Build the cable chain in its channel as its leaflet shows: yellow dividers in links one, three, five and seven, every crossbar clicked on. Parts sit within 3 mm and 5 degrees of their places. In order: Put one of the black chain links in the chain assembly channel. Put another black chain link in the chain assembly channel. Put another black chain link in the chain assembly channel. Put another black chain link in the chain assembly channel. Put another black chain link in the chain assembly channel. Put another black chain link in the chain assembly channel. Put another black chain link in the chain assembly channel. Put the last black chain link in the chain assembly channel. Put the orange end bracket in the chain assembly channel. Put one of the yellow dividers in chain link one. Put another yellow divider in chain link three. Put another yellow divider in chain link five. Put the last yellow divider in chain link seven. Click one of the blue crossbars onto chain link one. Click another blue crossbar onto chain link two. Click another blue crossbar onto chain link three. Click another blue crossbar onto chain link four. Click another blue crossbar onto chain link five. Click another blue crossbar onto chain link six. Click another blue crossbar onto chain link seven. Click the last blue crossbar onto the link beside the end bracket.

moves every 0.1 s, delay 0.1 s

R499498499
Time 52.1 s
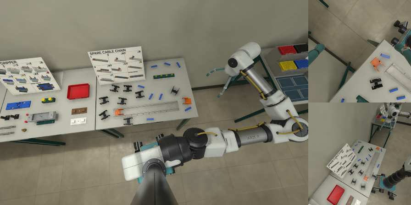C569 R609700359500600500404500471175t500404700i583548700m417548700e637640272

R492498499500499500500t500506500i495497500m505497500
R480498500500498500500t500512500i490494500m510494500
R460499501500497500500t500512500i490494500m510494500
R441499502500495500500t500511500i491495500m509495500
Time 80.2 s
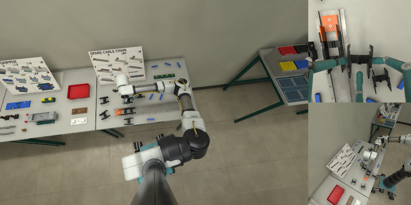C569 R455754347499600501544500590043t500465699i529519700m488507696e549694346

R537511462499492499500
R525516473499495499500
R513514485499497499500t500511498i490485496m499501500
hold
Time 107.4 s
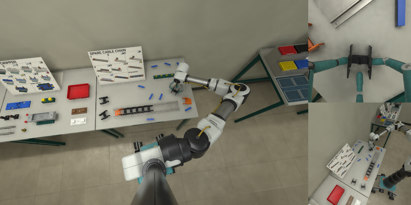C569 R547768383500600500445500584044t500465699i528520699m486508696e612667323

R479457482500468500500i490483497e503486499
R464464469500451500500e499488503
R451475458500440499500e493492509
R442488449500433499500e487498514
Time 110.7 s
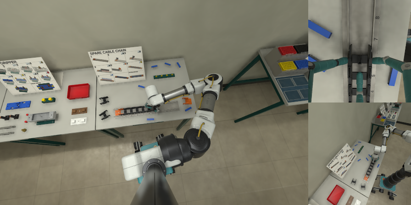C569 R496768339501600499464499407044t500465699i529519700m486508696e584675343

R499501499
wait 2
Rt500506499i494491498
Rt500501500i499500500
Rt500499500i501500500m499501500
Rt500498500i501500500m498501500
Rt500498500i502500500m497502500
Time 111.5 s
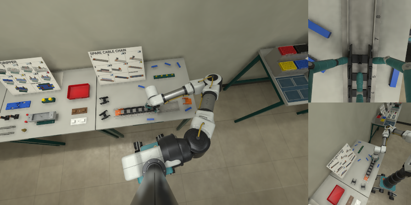C569 R496769339501600499464500407048t500463699i531521700m485509696e584675343

Rt500497500i502501500m497502500
Rt500492500i507503500m487508502
Ri507502500m482510503
Rt500497501i504500500m484509503
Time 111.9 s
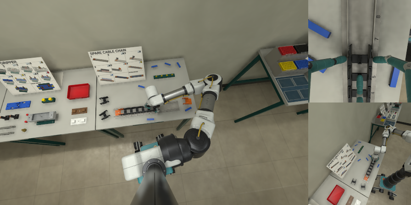C569 R496769339501600499464499407067t500456699i537523700m472517698e584675343

hold
Rt500501500m496502501
hold
Rm497501500
hold
R499493498m498501500
R499483498
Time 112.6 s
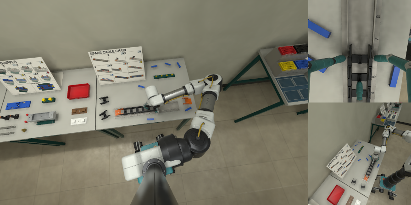C569 R496768339501600499464499407075t500456699i538522700m462522699e584675343

R490471497500509500500m501500500
R475464496500525500500e482487511
R455466493500541499500
R437476491500553499500
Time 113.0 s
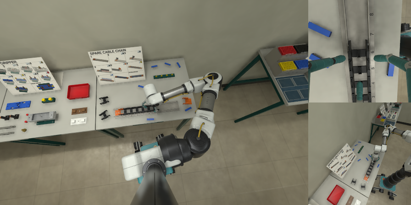C569 R490759338500600499446499416075t500456699i538522700m462522699e579671346

R426486489500559499500
R420494488500561500500
R418497487501562500500
R417499487501563501500
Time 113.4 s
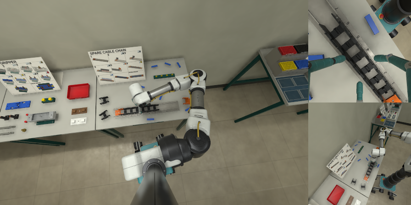C569 R467756335501600499406500465075t500456699i538522700m462522699e556676351

R417498487501563501500e422519497
R417499486501563501500e423517492
R418499487501563500500e423515487
R418499487501563500500e423515481
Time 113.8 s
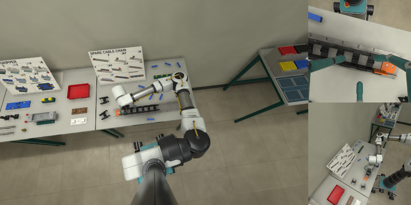C569 R442756331500600499405501532075t500456699i538522700m462522699e531682349

R418499487501563500500e424514476
R418499487501562501500e425512471
R423503487501559501500e430510468
R431506489501553501500
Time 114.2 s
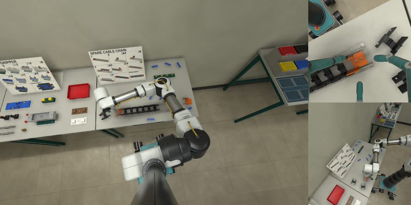C569 R417756328501600499446501584075t500456699i538522700m463522699e507686341

R445512491501545501500
R462517493501536501500
R477516496501525501500
R489511498501514501500
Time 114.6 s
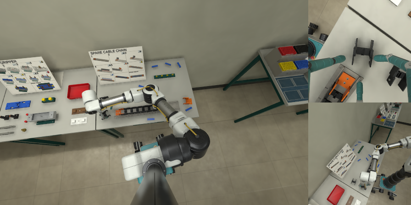C569 R403760325501600499486501599075t500456699i538522700m463522699e494689332

R496505499
hold
hold
hold
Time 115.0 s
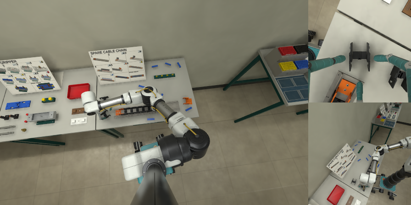C569 R401762325500600500492500600075t500456699i538522700m463522699e493690331

hold
hold
hold
R501499500
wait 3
R500503499
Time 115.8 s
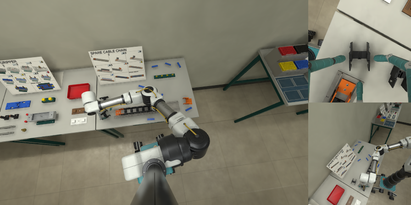C569 R402762326500600500491500600075t500456699i538522700m463522699e493690331

R500508499500501500500
R500514499
R500517499
R500516499
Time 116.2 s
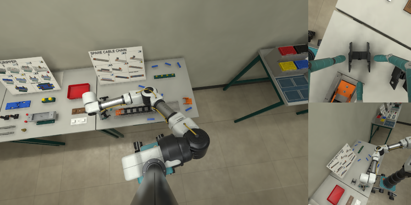C569 R402766326500600500492500600075t500456699i538522700m463522699e493692330

R500513499t500503500i497499500m502498500
R500508499t500504500i495497500m504497500
Rt500508499i490494498m510494498
Rt500501500i498499500m502499500
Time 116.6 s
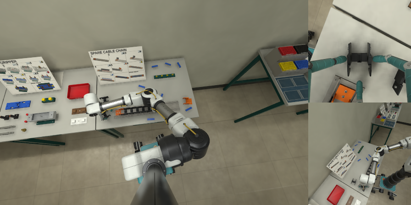C569 R402769326500600500492500600063t500461699i532519699m468518699e493693329

Rt500501500i499499500m501500500
Rt500499500i501500500m503499501
Rt500504500i495497500m505497500
Rt500508499i490494498m509494498
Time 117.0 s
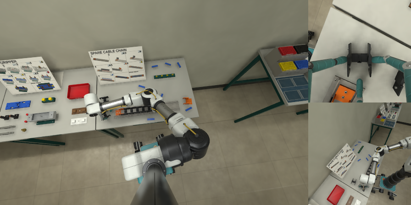C569 R402769326500600500492500600059t500462699i532519699m472516699e494693329

Rt500512498i485491497m512493497
Ri488490497
Rt500513498i488487497m508496499
Ri490485497
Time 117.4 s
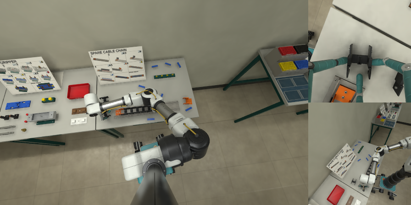C569 R402769326500600500492500600045t500465699i526521699m484509696e494693329

Ri490484497
hold
R500497499
R500488499
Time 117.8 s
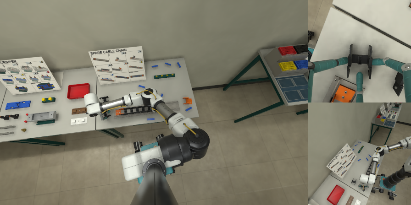C569 R402769326500600500492500600044t500465699i527521699m486508696e494693329

R502476499500498500500t500511498i490483497m499500500
R513464501500487500500e511482516
R528457503500474500500e524478526
R548464506500460500500e544479535
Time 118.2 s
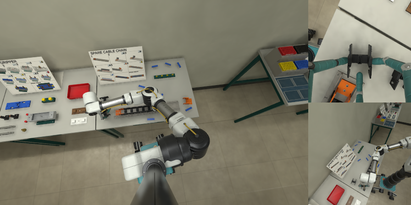C569 R405761326500600500482500598044t500465699i528520700m486508696e497689333

R565476508500451499500
R577488509500446499500
R582494510500444499500
R584498509499443499500
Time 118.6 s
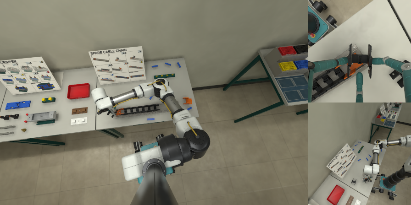C569 R426755329499600501433499574045t500465699i528520700m486508696e517685345

R584498509499443499500
R583499509499443499500e581483516
R583499509500443499500i489483496e582481510
R582499509500443499500e582480504
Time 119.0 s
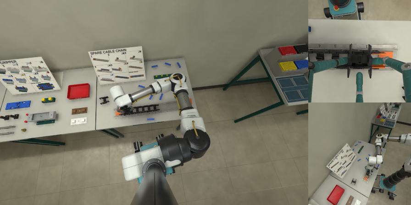C569 R451754333499600500402499522045t500465699i529519700m486508696e542681350

R582499509500443499500e583479498
R582499509500443499500
R582499509500443498500
R581499509500444498500
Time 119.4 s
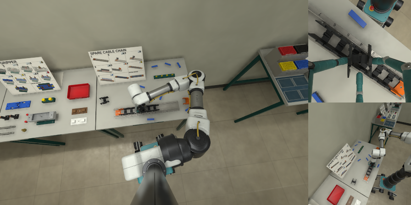C569 R477755336499600501408499461045t500465699i529519700m486508696e568675349

R580500508500445499500
R573502508500449499500
R564506506500454499500
R547511504500464499500
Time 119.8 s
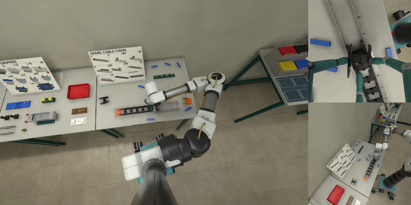C569 R500755339499600500443500418045t500465699i529519700m486508696e591670340

R531515502500474499500
R516512501500484499500
hold
hold
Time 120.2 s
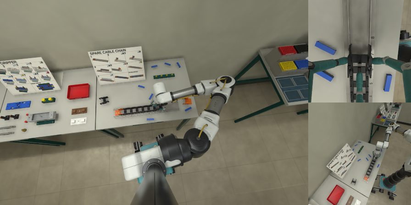C569 R508759340500600500464500407045t500465699i529519700m486508696e597669336

hold
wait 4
R498499498
hold
hold
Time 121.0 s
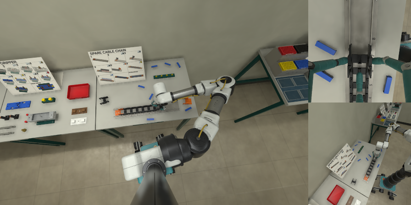C569 R508760340500600500464500407045t500465699i529519700m486508696e597670336

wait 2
R499501499
R499503499499500499500
R499507499
R499511499e498501501
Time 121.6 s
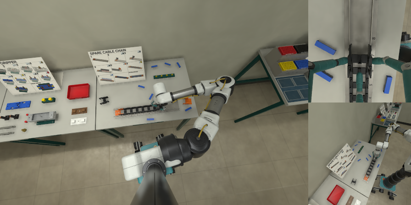C569 R508760340501600500464500407045t500465699i529519700m486508696e597670337

R499514499
R499515499
R499514499
R499513499
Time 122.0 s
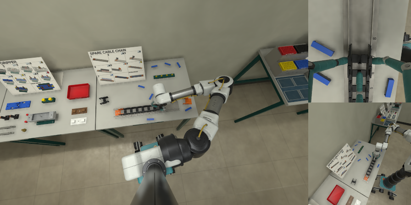C569 R508765340501600499464500407045t500465699i529519700m486508696e596671337

R499510499
R499507499
hold
hold
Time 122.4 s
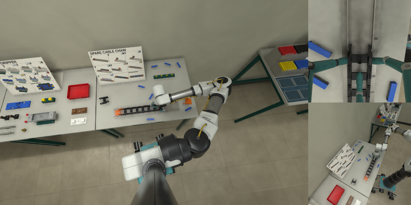C569 R508768340501600499464499407045t500465699i529519700m486508696e595673337

hold
Rt500508499i491489497
Rt500503500i497496499
Rt500499500i501500500
Rt500499500i501500500m499501500
Rt500498500i501500500m498501500
Rt500498500i502501500m497502500
Rt500494500i505502500m492504501
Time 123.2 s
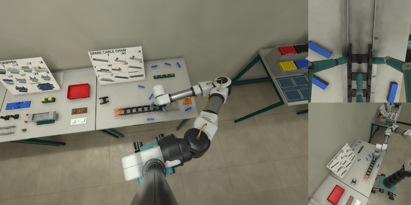C569 R508769340501600499464500407049t500462699i531521700m484509696e595673337

Rt500491500i508503500m483510502
Rt500494500i505501500m483510502
Rt500499500i502499500m488507502
Rt500502500
